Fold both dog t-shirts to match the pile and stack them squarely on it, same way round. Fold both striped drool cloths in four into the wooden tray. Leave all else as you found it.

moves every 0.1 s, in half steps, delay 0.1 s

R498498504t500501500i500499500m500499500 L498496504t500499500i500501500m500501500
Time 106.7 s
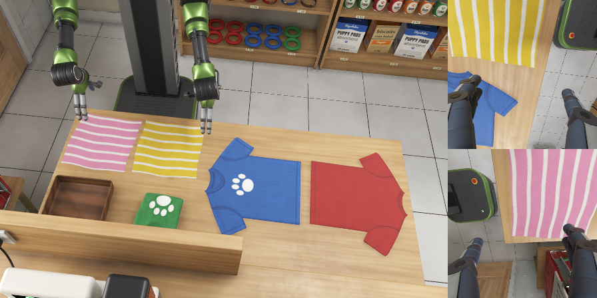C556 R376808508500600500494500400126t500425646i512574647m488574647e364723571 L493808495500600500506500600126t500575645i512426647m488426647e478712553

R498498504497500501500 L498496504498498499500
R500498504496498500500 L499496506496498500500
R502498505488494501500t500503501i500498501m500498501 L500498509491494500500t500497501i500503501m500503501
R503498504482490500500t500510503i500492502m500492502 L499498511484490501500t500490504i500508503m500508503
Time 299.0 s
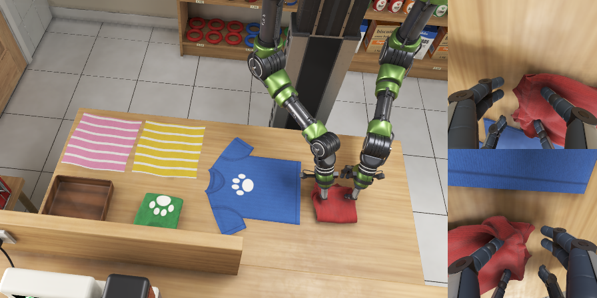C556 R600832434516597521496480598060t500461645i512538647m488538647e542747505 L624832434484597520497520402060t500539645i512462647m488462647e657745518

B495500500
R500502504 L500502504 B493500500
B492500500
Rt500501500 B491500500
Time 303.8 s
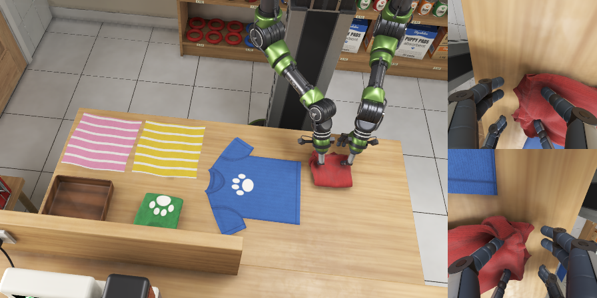C556 R602832470515597520496480598060t500461646i512538647m488538647e544747542 L626832470484597520497520402060t500539645i512462647m488462647e659745554

B497500500
B496500500
B494500500
B494500500
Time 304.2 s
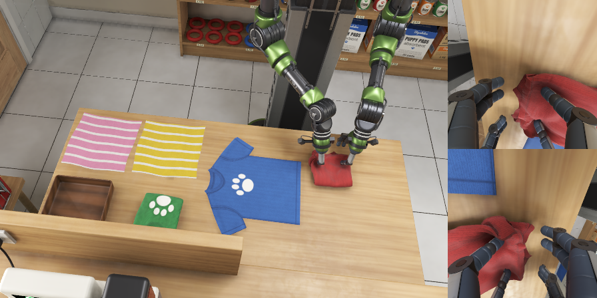C556 R602832471516597520496480598060t500461646i512538647m488538647e544747543 L626832471484597520497520402060t500539645i512462647m488462647e659745555

Rt500499500 B493500500
Lt500499501 B492500500
B490500500
B490500500
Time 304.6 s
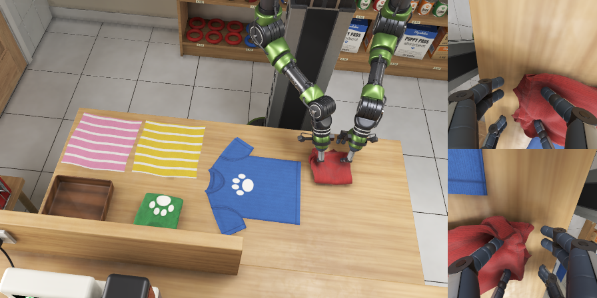C556 R602832474515597520496480598061t500460645i512538647m488538647e545747545 L626832474484597520497520402060t500539645i512462647m488462647e659745558

Rt500501500 B489500500
B489500500
B488500500
B489500500
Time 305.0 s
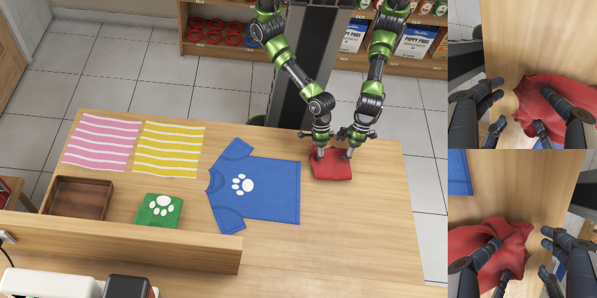C556 R603832478515597520496480598061t500460645i512538647m488538647e545747550 L626832478484597520497520402060t500539646i512462647m488462647e659745562

B489500500
Lt500500499 B490500500
B490500500
B490500500
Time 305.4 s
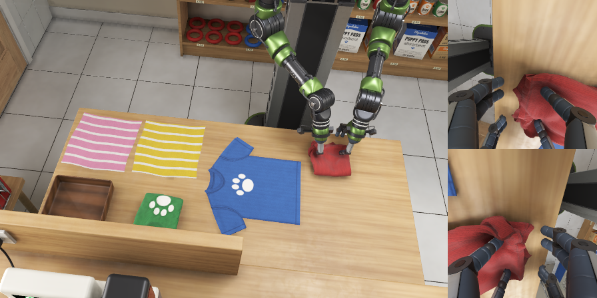C556 R603832483515597520496480598061t500460645i512538647m488538647e545747554 L626832483484597520497519402060t500539646i512462647m488462647e660745566

Rt500501501 B491500500
B492500500
B493500500
Rt500501500 B494500500
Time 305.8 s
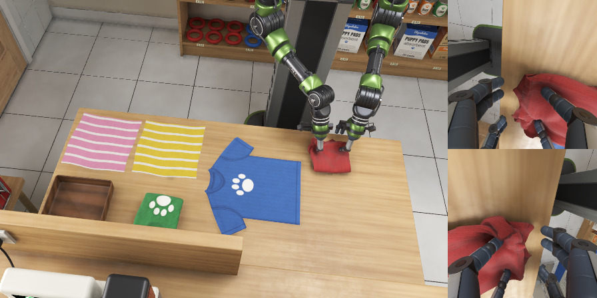C556 R603832486516597520496480598060t500461646i512538647m488538647e545747558 L627832487484597520497520402060t500539645i512462647m488462647e660745570

Lt500500501 B496500500
Rt500501500 B497500500
Rt500501500
Lt500499500
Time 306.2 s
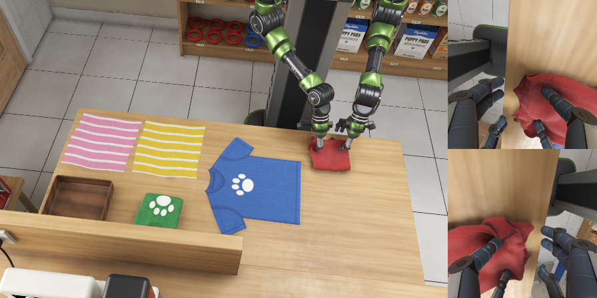C556 R603832488515597520496480598060t500461646i512538647m488538647e546747560 L627832488484597520497520402060t500540646i512462647m488462647e660745572

B499500500
B496500500
B494500500
B492500500
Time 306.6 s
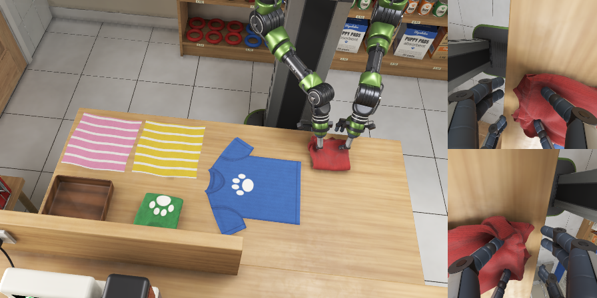C556 R603832488516597520496480598059t500461646i512538647m488538647e546747561 L627832489484597520497520402060t500539645i512462647m488462647e660745573

B491500500
B490500500
Rt500500499 B490500500
B490500500
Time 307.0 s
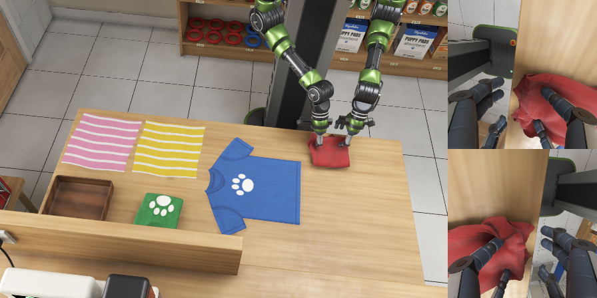C556 R604832492515597520496480598059t500462646i512538647m488538647e546747564 L627832493484597520497520402060t500539645i512462647m488462647e660745576

Rt500499500 B490500500
B490500500
B491500500
B493500500
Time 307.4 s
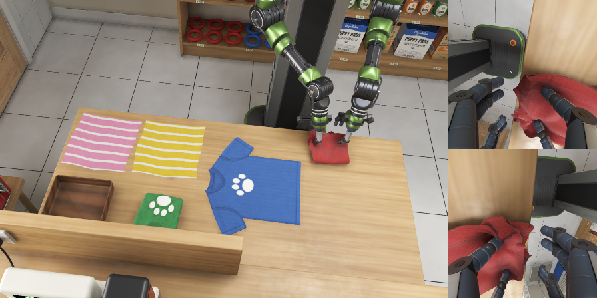C556 R604832496516597520496480598060t500460645i512538647m488538647e546747568 L627832497484597520497520402060t500539645i512462647m488462647e660745580

B495500500
B496500500
Rt500501501
hold
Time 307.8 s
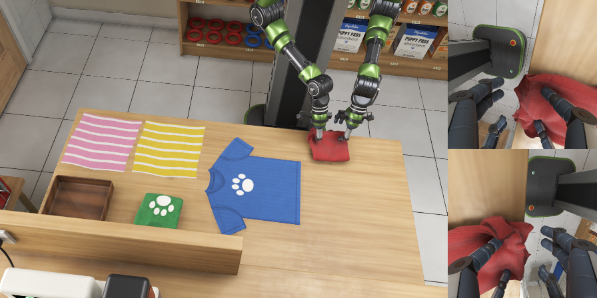C556 R604832499515597520496480598061t500460645i512538647m488538647e546747571 L628832499484597520497520402060t500539645i512462647m488462647e661745583

Rt500502501 Lt500499501
hold
Rt500501500
hold
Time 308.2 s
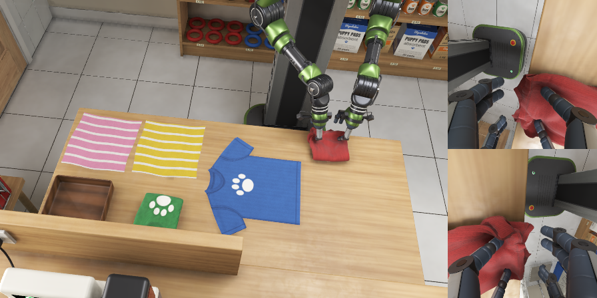C556 R604832499516597520496480598060t500461646i512538647m488538647e546747571 L627832499484597520497520402059t500539646i512462647m488462647e661745583

hold
R499498502500500500500 L499500502500500500500
hold
Lt500500499
hold
Rt500500499 Lt500501499
R500500504 L500500504500500500500
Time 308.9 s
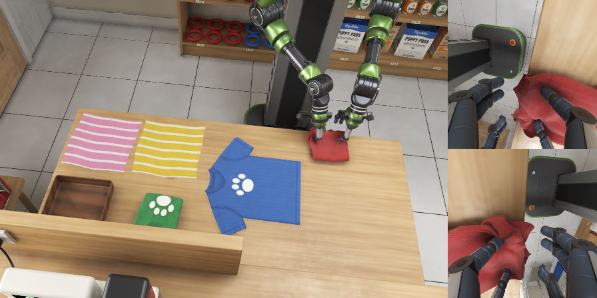C556 R604832499515597520496480598060t500461646i512538647m488538647e546747571 L627832499484597519497519402059t500538645i512462647m488462647e661745583

R501502507498500499500t500498500i500502500m500502500 L501500507t500503500i500498500m500498500
R501502512496500500500t500498500 L501500512496500500500
R501502516494502499500t500497500i500503500m500503500 L501500516t500504501i500497500m500497500
R500502521493502501500t500497500 L500502521491500500500t500504501
R500502525491502500500t500496500i500503500m500503500 L500502525491498500500t500504500i500497500m500497500
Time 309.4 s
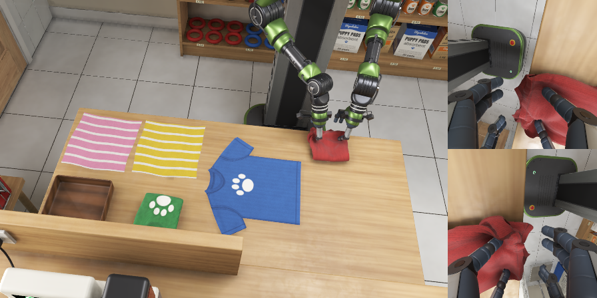C556 R604832500516597518496482598064t500459645i512540647m488540647e545747572 L628832500484597518497518402064t500541645i512461647m488461647e661744585

R502502526488502501500 L499504527488498501500t500503500
R501502528487502500500t500497500i500503500m500503500 L501504528488498501500t500503500i500497500m500497500
R501504528487504500500t500498500i500502500m500502500 L499504527487498500500
R502504526487504500500t500498500 L500504525487498500500
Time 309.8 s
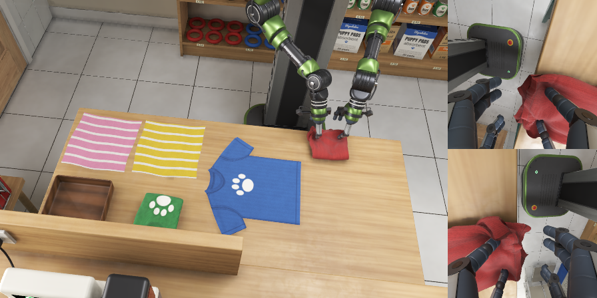C556 R604833503516598513497487599071t500455645i512542647m488542647e542746576 L628832503484598513498512401072t500546646i512458647m488458647e664743589

R501506523487504500500 L500506521487498500500
R501506519487504500500 L500506518486498501500t500499500
R501506516484504501500t500501501 L500506513484498501500t500498500
R501506514482504500500 L499506511482496500500
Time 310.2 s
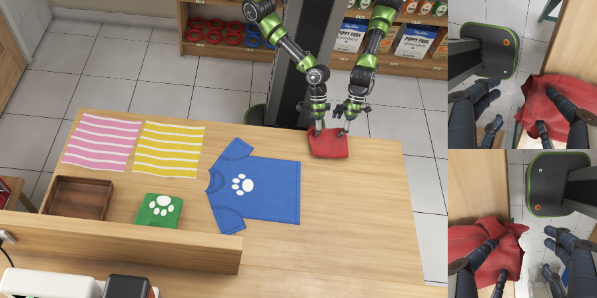C556 R604833507516599505499495600074t500453645i512543647m488543647e539746579 L628833507484599505499505400074t500548646i512457647m488457647e667741594

R502508513479504500500t500502501 L499508511479496500500t500498500
R503510511476504499500t500503500 L498510508478496500500t500497500
R502512510473504499500t500504500i500497500m500497500 L498512508473496499500t500496500i500503500m500503500
R500512509470506500500t500502500i500499500m500499500 L498512508470496500500t500498500i500501500m500501500
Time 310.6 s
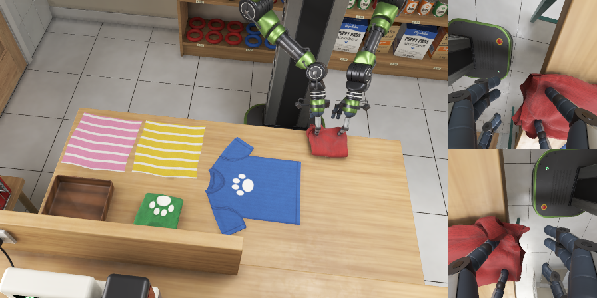C556 R605834508516599495501505600073t500454646i512543647m488543647e536746580 L628834508484599495501495400072t500546646i512457647m488457647e671740596

R503512508468506501500t500503500i500497500m500497500 L498512508468496501500
R503512508468506501500t500500499i500499500m500500499 L498512508468496501500t500499500
R503514506466506500500t500501500i500501500m500501500 L497512505466496500500
R502512505466506500500t500502500i500501500m500501500 L496512503465496502500
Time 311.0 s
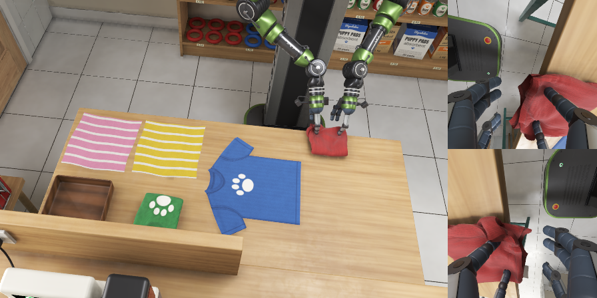C556 R605836509515597478504521598069t500456646i512541647m488541647e534746580 L628836509485597479503479402070t500544646i512458647m488458647e677739596

R503512504464506499500 L495512502463496501500t500498500
R503512504466506500500t500501500i500499500m500499500 L494510499462496503500t500499500
R504512502466506500500t500501500i500499500 L494510499465496502500t500496500i500503500m500503500
R504510502469506499500 L495510497467496503500t500499500i500501500m500501500
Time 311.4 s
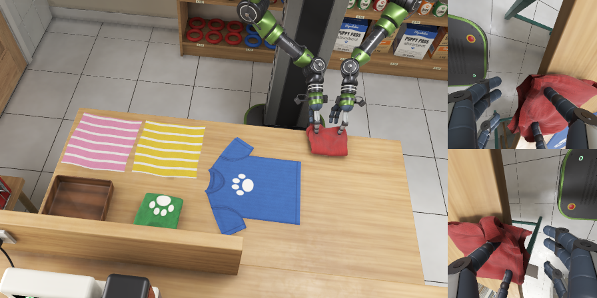C556 R605838509514591461507539592069t500456646i512542647m488542647e534746577 L628838509486591461505462408069t500544645i512458647m488458647e683739591

R502510501470506500500 L496510498470496502500t500496500i500503500m500503500
R502508501473506499500t500502500 L496508498472496501500t500501500i500499500m500499500
R502506501477504501500 L496506498477496501500t500501500i500499500m500499500
R502506501479504500500t500501500 L496504498479498500500t500501500i500499500m500499500
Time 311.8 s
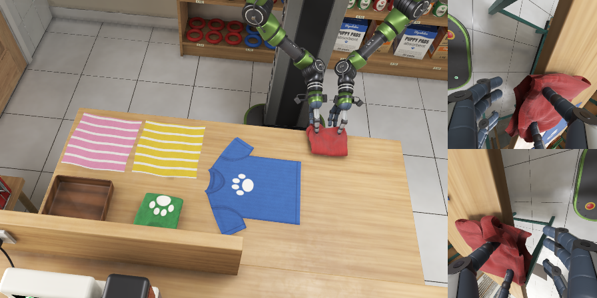C556 R606840509512583446510553584068t500456646i512541647m488542647e538746574 L627840508486583446508447416065t500542645i512460647m488460647e685740583

R500504500t500501500 L498504499487498500500
R500502500491502500500t500501500 L497502501489498499500
Rt500502500
hold
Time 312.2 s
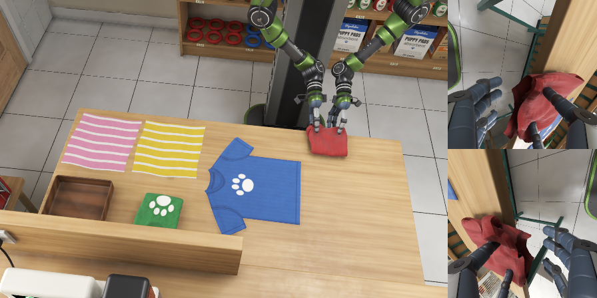C556 R606840509511578439512560579067t500457646i512541647m488542647e543747573 L627840507487578439509439421067t500543645i512459647m488459647e683741578

R499500502497500501500
hold
hold
R500500500500500500500
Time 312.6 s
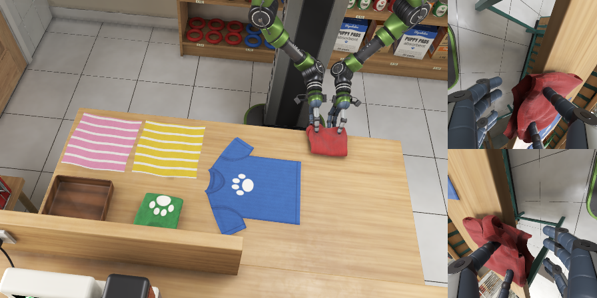C556 R606840509511577437512561578066t500458646i512541647m488542647e543747573 L627840508487577438509438422067t500543645i512459647m488459647e683742577

hold
hold
R500500500498500499500m500499500
R500502500494500499500
R498504499488502501500t500504500i500497500m500497500
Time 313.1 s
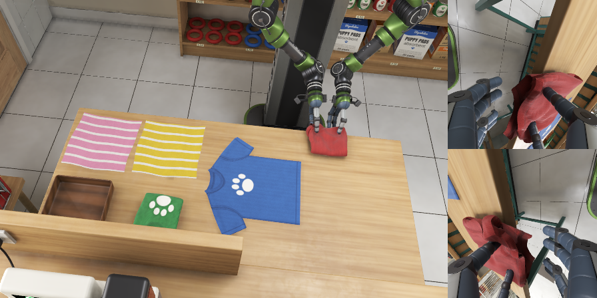C556 R606840509511577437512562578066t500458646i512541647m488541647e544747573 L627840508487577438509438422067t500543645i512459647m488459647e683742577

R499504497486502501500t500502500i500498500m500498500
R499504497486502501500t500506500i500496500m500496500
R499502497487502500500t500501500i500498500m500498500
R501500498t500505499i500496499m500496499
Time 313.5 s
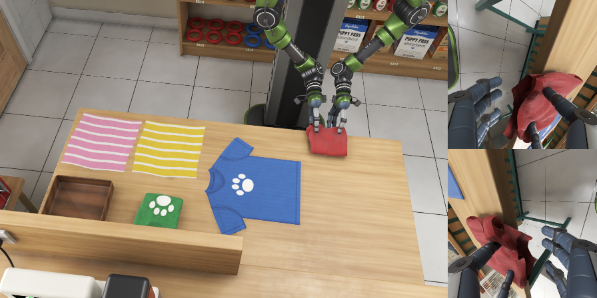C556 R606841508510572432512567573060t500461646i512539647m488538647e548747572 L627840508487577438509438422067t500543645i512459647m488459647e683742577

R499498497t500502500i500497500m500497500
R499496497t500506499i500496500m500496500
R497496496t500503500
R497494496t500505500i500497500m500497500
